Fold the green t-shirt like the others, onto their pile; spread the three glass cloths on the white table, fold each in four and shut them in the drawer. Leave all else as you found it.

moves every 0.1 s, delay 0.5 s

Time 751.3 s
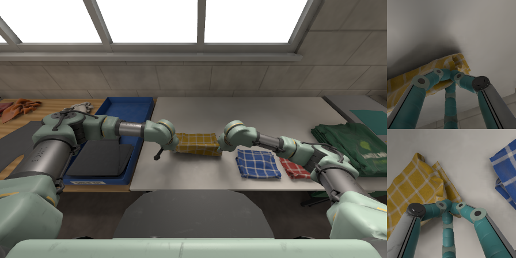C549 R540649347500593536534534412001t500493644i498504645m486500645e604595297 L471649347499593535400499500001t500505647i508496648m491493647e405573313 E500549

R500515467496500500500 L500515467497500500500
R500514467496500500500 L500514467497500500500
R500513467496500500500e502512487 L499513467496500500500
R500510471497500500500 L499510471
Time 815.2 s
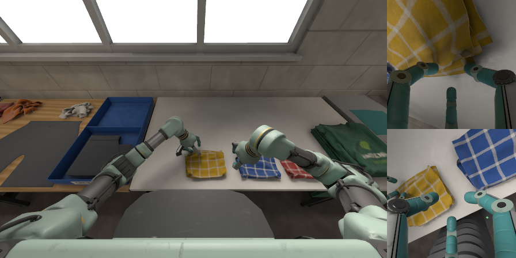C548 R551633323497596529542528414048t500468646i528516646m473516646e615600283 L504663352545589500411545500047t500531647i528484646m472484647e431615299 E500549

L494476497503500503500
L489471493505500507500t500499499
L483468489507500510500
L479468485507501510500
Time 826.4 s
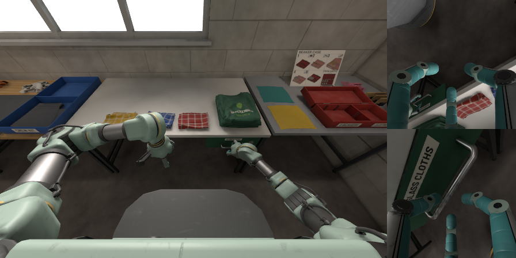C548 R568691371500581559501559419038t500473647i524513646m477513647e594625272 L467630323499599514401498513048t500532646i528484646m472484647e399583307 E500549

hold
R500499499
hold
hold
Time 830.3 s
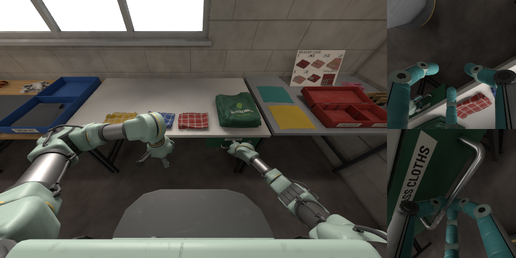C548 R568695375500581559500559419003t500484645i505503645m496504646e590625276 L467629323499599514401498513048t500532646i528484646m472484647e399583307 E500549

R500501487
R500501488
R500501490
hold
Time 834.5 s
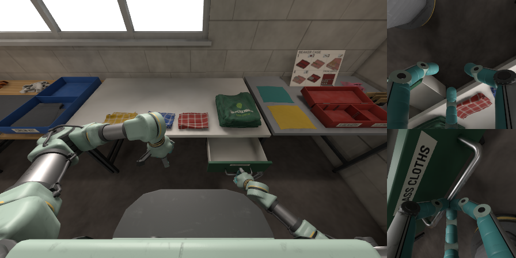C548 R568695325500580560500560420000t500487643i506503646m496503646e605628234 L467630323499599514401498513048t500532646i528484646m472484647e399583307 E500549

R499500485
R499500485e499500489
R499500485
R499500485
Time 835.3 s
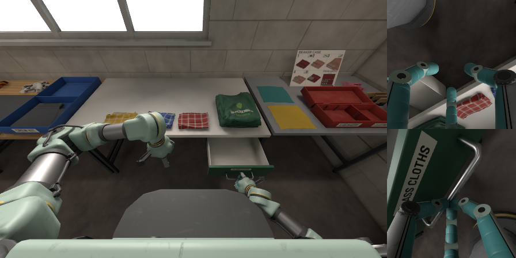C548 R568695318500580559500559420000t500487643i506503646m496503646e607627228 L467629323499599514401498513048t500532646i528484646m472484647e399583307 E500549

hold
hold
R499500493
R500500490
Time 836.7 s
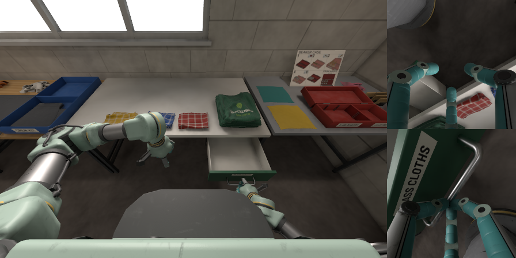C548 R568695310500580559500559420000t500487643i506503646m496503646e608625220 L467629323499599514401498513048t500532646i528484646m472484647e399583307 E500549

R500500493
R500500489
R500500486
R500499485
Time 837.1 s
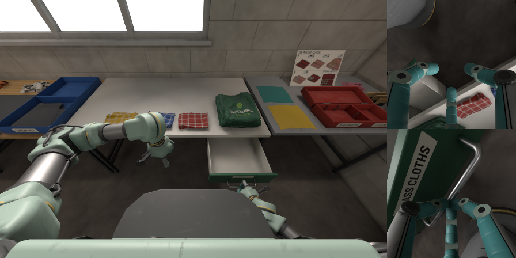C548 R568695307500580559500559420000t500487643i506503646m496503646e608624219 L467629323499599514401498513048t500532646i528484646m472484647e399583307 E500549

R500499485
R500499486
R500499488
R500499490
hold
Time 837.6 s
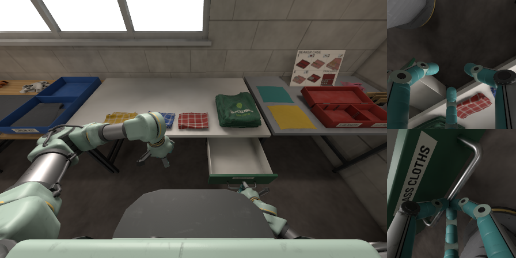C548 R568695305500581559500559419000t500487643i506503646m496503646e608624217 L467629323499599514401498513048t500532646i528484646m472484647e399583307 E500549

hold
hold
hold
Rt500523486
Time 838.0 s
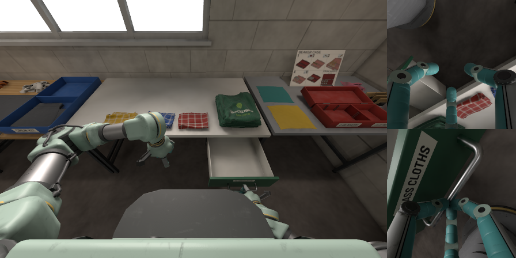C548 R568695302500581559500559419000t500487643i506503646m496503646e609623214 L467629323499599514401498513048t500532646i528484646m472484647e399583307 E500549

Rt500515491i477487479m523486478
Rt500498500i500500495m499500495
Rt500486503i517510501m481510500
R500500498t500484504i519511502m480512502
R500500499t500483503
Rt500494501i508505501m491505501
Rt500499500
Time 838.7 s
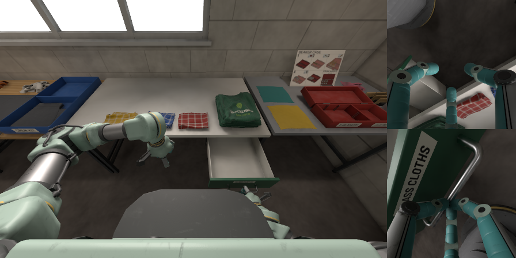C548 R568695300500581559500559419000t500487643i506503645m496503646e609622213 L467629323499599514401498513048t500532646i528484646m472484647e399583307 E500549

Rt500502500
Rt500502500
hold
hold
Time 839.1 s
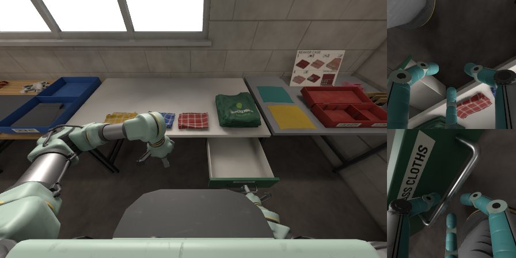C548 R568695300500581559500559419041t500469647i524513646m477514647e609622213 L467629323499599514401498513048t500532646i528484646m472484647e399583307 E500549

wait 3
R500496498
R500493496
R500489492
R500485488
R500479484e505491486
R500475482
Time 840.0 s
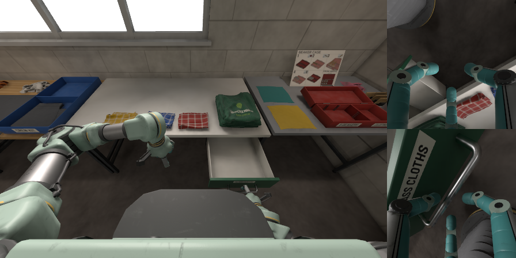C548 R568695300500581559500559419041t500471647i525514646m475514646e609622213 L467629323499599514401498513048t500532646i528484646m472484647e399583307 E500549

R500480485
R499487491
hold
hold
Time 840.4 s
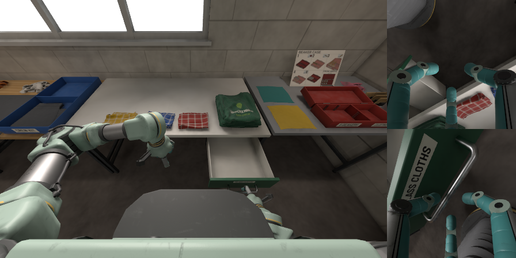C548 R568691297500581559500559419041t500471647i525514646m475514646e610621212 L467629323499599514401498513048t500532646i528484646m472484647e399583307 E500549

hold
hold
hold
hold
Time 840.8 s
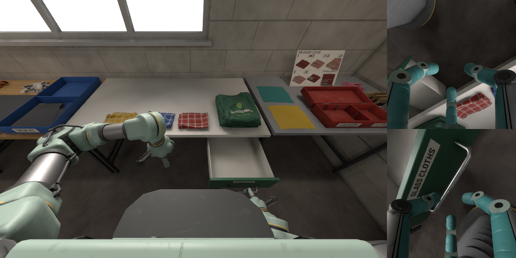C548 R568686294500581559501559419041t500471647i525514646m475514646e612618207 L467629323499599514401498513048t500532646i528484646m472484647e399583307 E500549

R500500499
hold
R500500499
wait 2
R502490499498500500500t500491500i507505500m493505500
R504480501495500500500t500490500i509506500m491506500
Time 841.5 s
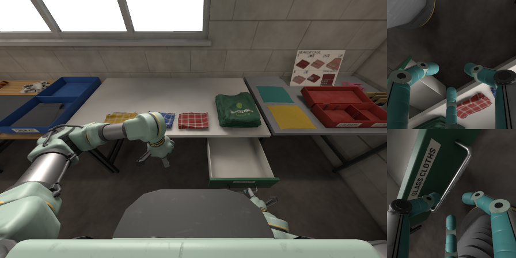C548 R568686293500581559500559419041t500471647i525514646m475514646e612617207 L467629323499599514401498513048t500532646i528484646m472484647e399583307 E500549

R506466505492500500500t500491500i508505500m492505500
R506456508489500500500
R504449511488500500500
R501447513488500500500e512499540
R497447516488500500500e505505547
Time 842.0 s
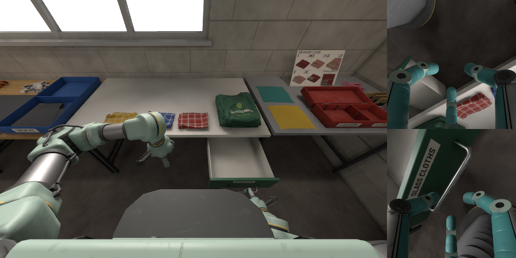C548 R568685293500581558500558419049t500467647i528516646m472516646e612617207 L467629323499599514401498513048t500532646i528484646m472484647e399583307 E500549

R493449520489500500500
R487453524490499499500
R482457528492499499500
R478460531493499499500
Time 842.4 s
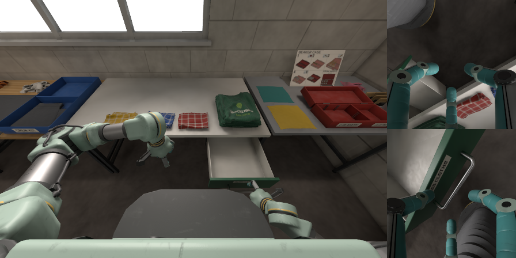C548 R570671296500588548500548412062t500461647i534520646m466520646e618614215 L467629323499599514401498513048t500532646i528484646m472484647e399583307 E500549

R476462533494499500500
R475463534494500500500
R474465535494500500500
R474465535494500500500e493463584
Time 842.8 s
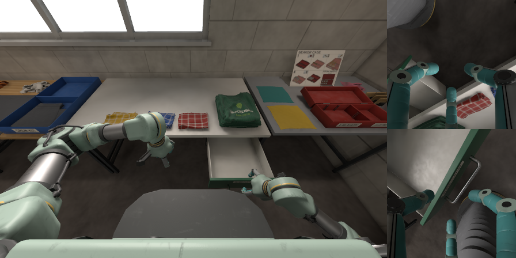C548 R568656302500593538500538407063t500461647i534520646m466520646e619617231 L467630323499599514401498513048t500532646i528484646m472484647e399584307 E500549

R474467534495500500500e492457577
R477471529496500500500e493458563
R482476523497500500500
R489484514498500500500
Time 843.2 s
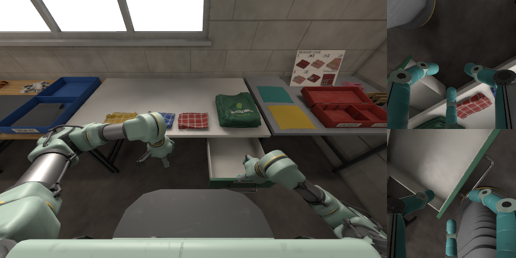C548 R560644313500595531500531405063t500461647i534520646m466520646e615617256 L467630323499599514401498513048t500532646i528484646m472484647e399584307 E500549

R494491506
hold
hold
hold
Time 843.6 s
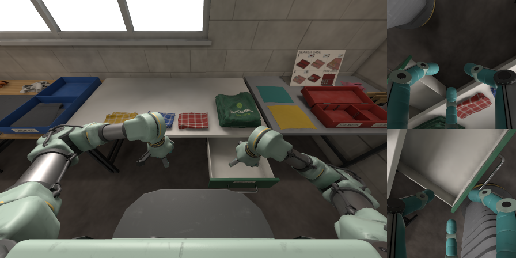C549 R552634324500597525500525403063t500461647i534520646m466520646e612602284 L467629323499599514401498513048t500532646i528484646m472484647e399583307 E500549

hold
B503500500
B513501501
B524501502
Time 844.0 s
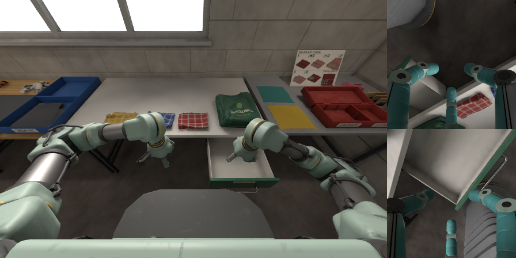C548 R550632326500597525500524403063t500461647i534520646m466520646e611599288 L467629323499599514401498513048t500532646i528484646m472484647e399583307 E500549

B529501502
B526501502
B516501501
hold
hold
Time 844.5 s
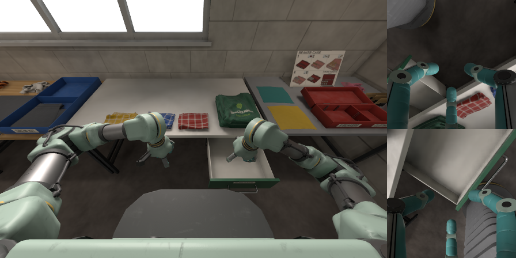C548 R550632327500597525500525403063t500461647i534520646m466520646e611600290 L467629323499599514401498513048t500532646i528484646m472484647e399584309 E500549

hold
hold
hold
hold
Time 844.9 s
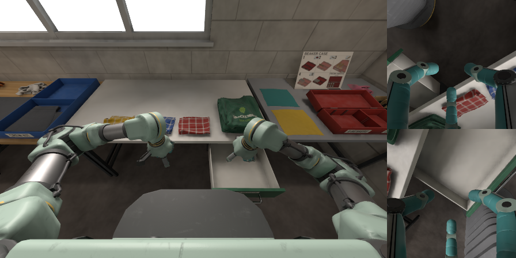C549 R550633325500597523500523403063t500461647i534520646m466520646e611599284 L467630322500599513401498513048t500532646i528484646m472484647e399583303 E500549

hold
hold
hold
hold
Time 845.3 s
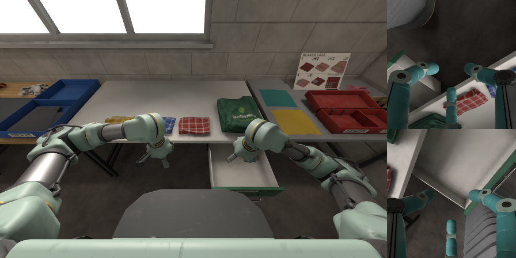C548 R550631326500597525500525403063t500461647i534520646m466520646e611599290 L467629323499599514401498513048t500532646i528484646m472484647e399583309 E500549

hold
hold
hold
R500501499 L500502499
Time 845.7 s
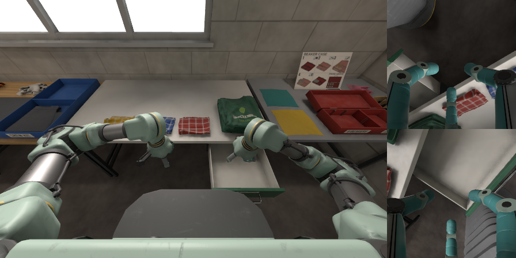C549 R550632326500597524500524403063t500461647i534520646m466520646e611599287 L467630322500599513401498513048t500532646i528484646m472484647e399583306 E500549

R500508498e499510500 L500508498e500510500
R500517498e499520500 L500517498e500520500
R500527498e498529500 L500527498e500529499
R499533499e498535498 L500533499e500534498
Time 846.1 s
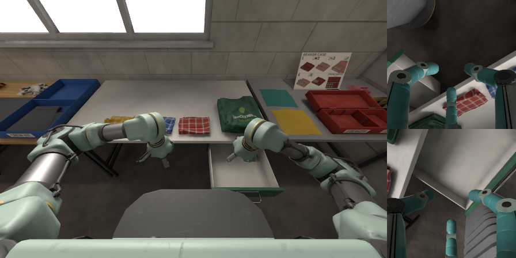C548 R550632326500597525500525403063t500461647i534520646m466520646e611599288 L467629323499599514401498513048t500532646i528484646m472484647e399583307 E500549

R500531500e498533499 L499531500e500533499
R499530499e498532499 L499529500e500532499
R500526499e499529501 L499526499e500529500
R500520499e500523504 L500521498e500524502
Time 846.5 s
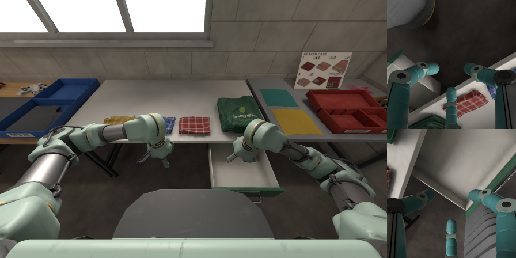C548 R550633326500597524500524403063t500461647i534520646m466520646e611600287 L467630322500599514401498513048t500532646i528484646m472484647e399584306 E500549

R500512499e500515505 Le500515503
R500504499 L500504499
hold
hold
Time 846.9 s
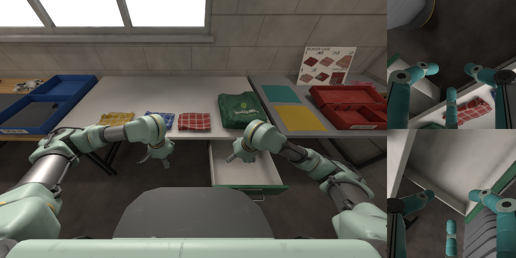C549 R550634326500597524500524403063t500461647i534520646m466520646e611601287 L467631323499599514401498513048t500532646i528484646m472484647e399585306 E500549

hold
hold
hold
R496498503t500498500i502501500m498501500 L501498504500503500500t500509500i508496500m492496499
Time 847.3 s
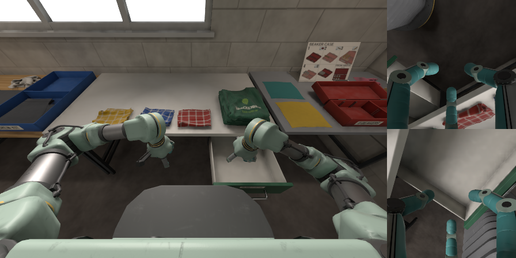C549 R550632326500597525500525403063t500461647i534520646m466520646e611599288 L467629323500599514401498513048t500532646i528484646m472484647e399583307 E500549

R493495507499500500500 L503497509500507501500t500515500i513492500m487492499
R488493514 L505495516500513501500i512493500
R485491519498500500500 L506494522500517502500
R483490523497500501500 L507494525501520502500
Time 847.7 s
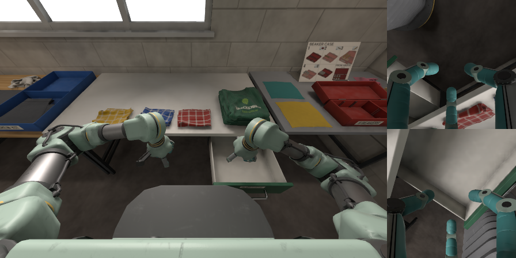C548 R550632326500597525500525403063t500461647i534520646m466520646e611599288 L467629323499599514401498513048t500532646i528484646m472484647e399583307 E500549

R482490524497500501500 L507494527501521502500
R482491524497500501500 L508494527501521502500e515510504
R482492523e481489522 L508495527500521502500
R483492524498500501500 L508496527500521502500
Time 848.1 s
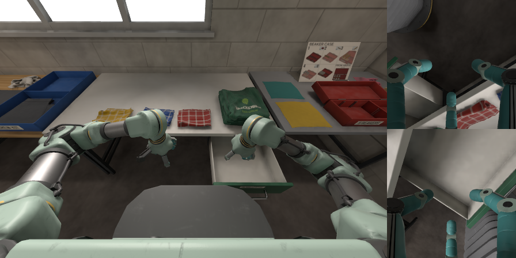C548 R548631329500597524500524403066t500459647i535521646m465521646e610598291 L468628326500599514402497522074t500546646i539477646m461477646e400583308 E500549

R484493524498500501500 L508496527501521502500
R485494525497500501500 L507497527501521502500
R485495524 L508497526501521502500
R485496525498500501500 L507498526501521502500
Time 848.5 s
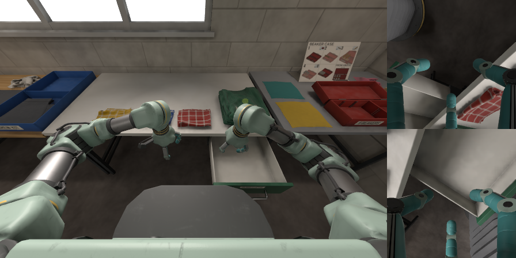C549 R542628337499598520500520402066t500459647i535521646m464521646e604596298 L471627335501599514410494544078t500547646i540477646m460476646e404584309 E500549

R485497525498500501500 L508498527501521502500
R485498527497500501500 L508498529500521502500
R485498529497500500500e468502513 L509499531500521502500e529510506
R485500531497500500500 L509500532499522502500e533510506
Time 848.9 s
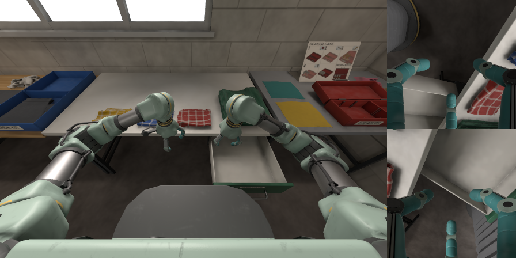C549 R537626346498599516500516401066t500459647i536521646m464521646e596592305 L473626345502599513425492566078t500547646i540477646m460476646e410587311 E500549

R484502532497500500500 L509502534498521502500
R485503533497500500500 L510504535498521501500
R485505534497500500500 L510506535498521501500
R486506535497500501500 L510507535498521501500
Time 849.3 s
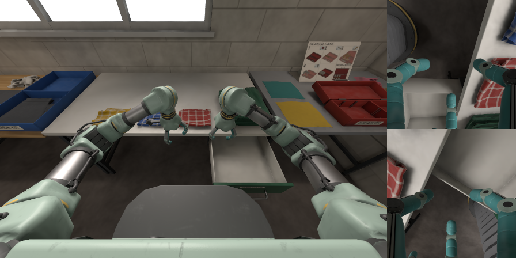C549 R532626355497599513500513401066t500459647i536521646m464521646e588591310 L476626355503599513443491582078t500547646i540477646m460476646e418589313 E500549

R486508535497500501500 L510509535498521501500
R487510535497500501500 L510510535498521501500
R487511534497500500500 L510511533498521502500
R490510528498500500500 L509510528498518502500
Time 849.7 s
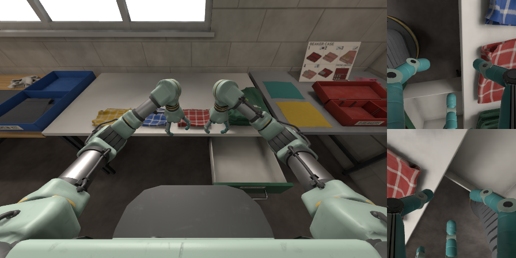C549 R527627364497600509500509400066t500459647i536521646m464521646e579591313 L479627365504599509461493592078t500547646i540477646m460476646e426591314 E500549

R492508522499500500500 L507507522499514501500
R496505513500500500500 L504503513500509501500
hold
hold
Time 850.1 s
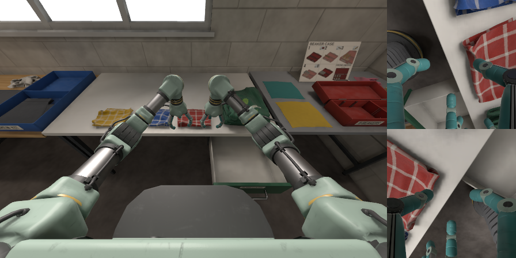C549 R523630376496600505500505400066t500459647i536521646m464521646e566590317 L482630377504600505484496599078t500547646i541477646m460476646e439590317 E500549

hold
hold
hold
hold
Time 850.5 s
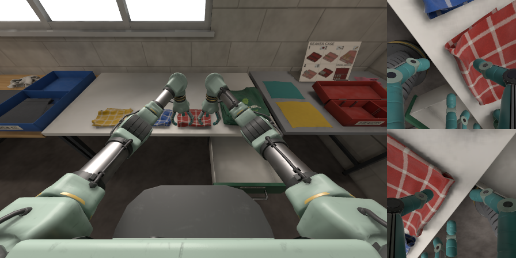C549 R520633383496600502500502400066t500459647i536521646m464521646e555585319 L484633384504600502499498600078t500547646i541477646m460476646e450584319 E500549

hold
R500497497 L500498496
hold
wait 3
R501502497 L499501498
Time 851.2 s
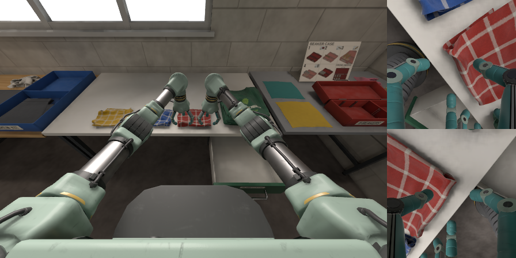C549 R520633384496600503500503400066t500459647i536521646m464521646e555585319 L485633384503600502500498600078t500547646i541477646m460476646e451583320 E500549

R501506497 L499506498
R501512496499500499500 L498512498499500500500
R501517496 L498517498
R501520496498500499500 L498519498499500500500
R501521496 L498520498
R500517497 L498517497499500500500
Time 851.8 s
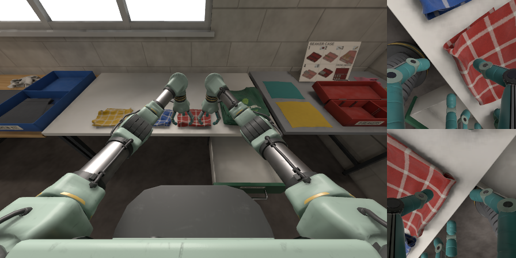C549 R520633384496600503500503400066t500459647i536521646m464521646e555585319 L485633384503600502500498600078t500547646i541477646m460476646e451583320 E500549

R501513497 L498514497
R501510497500500500500 L499510497
R501508497 L499508497
R500506497 L500506497
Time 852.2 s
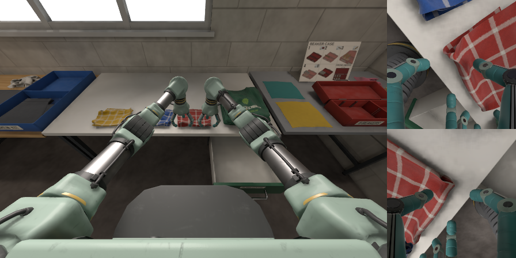C549 R521639383497600502500502400066t500459647i536521646m464521646e554587319 L484639384503600501500499600078t500547646i541477646m460476646e452584319 E500549

R500504497 L499505497
R500502497
hold
R500499498
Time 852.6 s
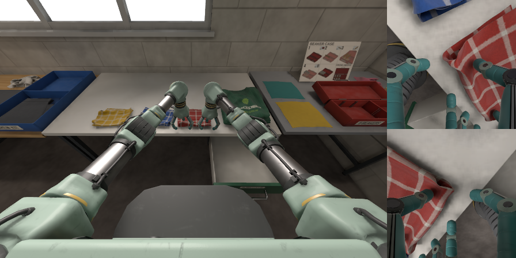C549 R521644383498600501500501400066t500459647i536521646m464521646e553588318 L484644384503600500500500600078t500547646i541477646m460476646e453585319 E500549

hold
hold
hold
hold
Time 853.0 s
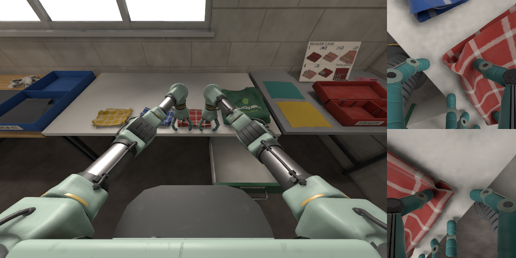C549 R521646383497600501500501400066t500459647i536521646m464521646e552589318 L484647384503600500500500600078t500547646i541477646m460476646e454585319 E500549

hold
L499497496
hold
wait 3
R500500497 L500500497
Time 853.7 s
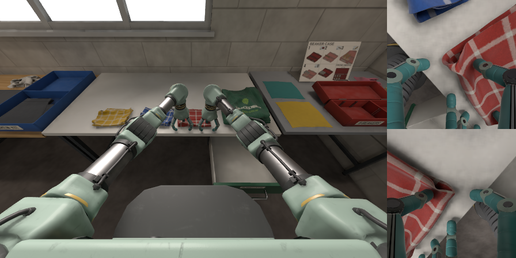C549 R521647383497600501500501400066t500459647i536521646m464521646e552589318 L484647384503600500500500600078t500547646i541477646m460476646e454585319 E500549

R500501497 L500501497
R500502497 L500502497
R500501497
hold
hold
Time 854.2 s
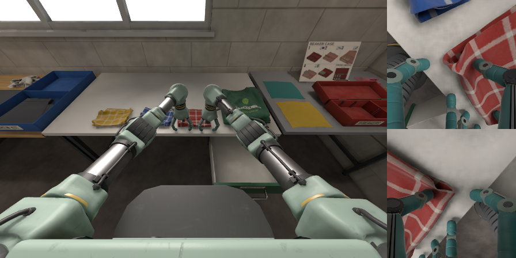C549 R521647383497600501500501400066t500459647i536521646m464521646e552589318 L484647384503600500500500600078t500547646i541477646m460476646e453586319 E500549

hold
hold
R500500498t500505500i496497500m504498500 L499499497t500495500i496503500m504503500
R500500499 L499499498
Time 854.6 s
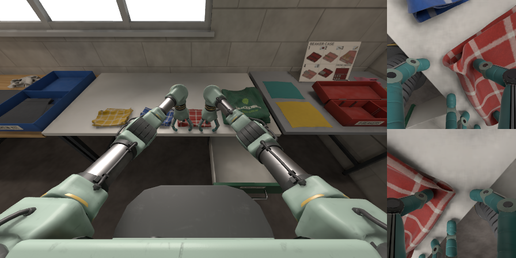C549 R521647383497600501500501400066t500459647i536521646m464521646e552589318 L484648384503600500500500600078t500547646i541477646m460476646e454586319 E500549

Rt500505500m504498500 Li496503500
Rt500505500i496498500m504497500 L500499498t500495500i496502500m504502500
R501500498t500505500i496498500m504497500 Li496502500m504502500
R501500498t500505500i496498500m504498500 L500499498t500496500i496502500m504502500
R501500499t500505500i496498500m504498500 Lt500496500i496502500m504502500
R500500499t500505500i496498500m504498500 Lt500496500i496502500m504502500
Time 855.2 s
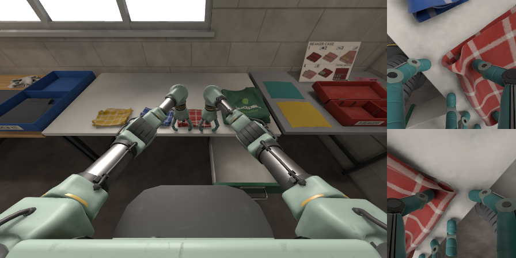C549 R521647383497600501500501400061t500461647i533519646m467519646e552589318 L484648384503600501500499600072t500544646i538478646m462478646e454586319 E500549

Rt500505500i496498500m504498500 L499500498t500496500i496502500m504502500
R500500498t500505500i496498500m504498500 Lt500496500i496502500m504502500
R500500498t500505500i496498500m504498500 L499499498t500496500i496502500m504502500
Rt500505500i496498500m504498500 Lt500496500i496502500m503502500
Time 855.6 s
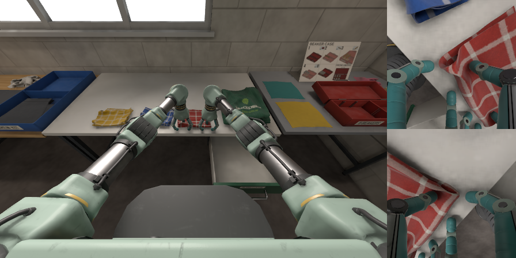C549 R521647384497600501500501400051t500466647i529517646m471517646e552589318 L484648385503600501500499600063t500540646i534481647m466480646e454585319 E500549

R500500499t500504500i496498500m504498500 Lt500496500i496502500m503502500
Rt500504500i496497500m504497500 L499500498t500496500i496502500m503502500
Rt500504500i496497500m504497500 Lt500496500i496502500m503502500
R501500498t500504500i496497500m504497500 Lt500496500i496503500m503502500
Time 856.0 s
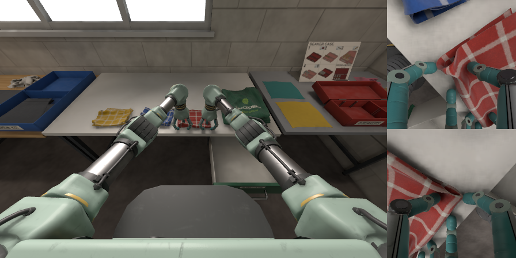C549 R521647384497600501500501400041t500472646i525514646m475514646e551588318 L484648385503600501500499600054t500537646i530483646m470482646e455584319 E500549

R501500498t500504500i496497500m504498500 L499499497t500496500i496503500m503502500
R501500498t500504500i496497500m504498500 Li496503500m503502500
R500500498t500504500i496497500m504497500 L499499497t500496500i496502500m503502500
R500500498t500504500i495497500m505497500 L499500497i496502500m503502500
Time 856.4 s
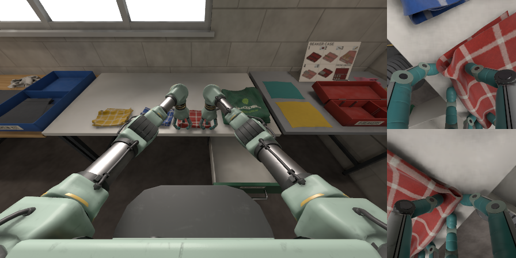C549 R521647385497600501500501400031t500477646i520512647m480512646e550587319 L484648386503600501500499600045t500532646i525485646m474485646e456584319 E500549

R500500498t500504501i495497500m505497500 Lt500496500i496502500m503502500
R501500498t500504500i495497499m505497499 L499500497i496503500m504502500
R501501498t500499500i494496499m506496499 L499500497t500497500i496503500m504502500
R501501498t500499499i494496499m506496499 Lt500496501i496503500m504502500
